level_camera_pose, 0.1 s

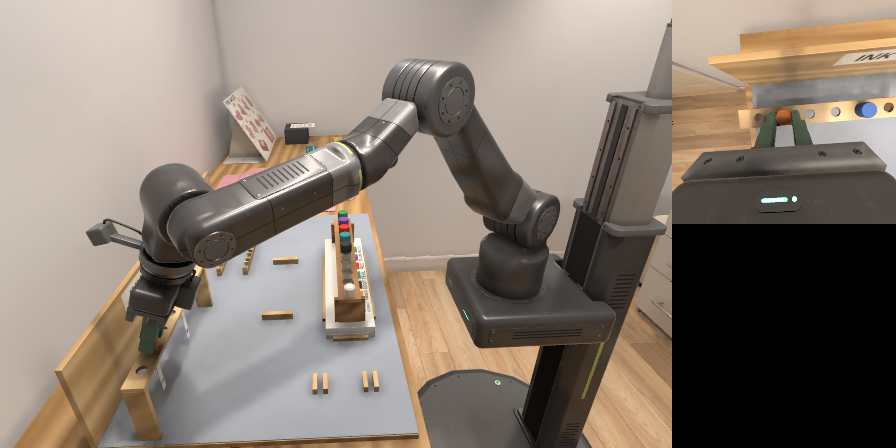R -275 399 442, -37 93 0, -3 -1 100, 21. Base. Camera 539, -1 46 89, 100 3 0
R431600360463593500497499600021 B500500500

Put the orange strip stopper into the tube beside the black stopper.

R431590361463593499497500600000
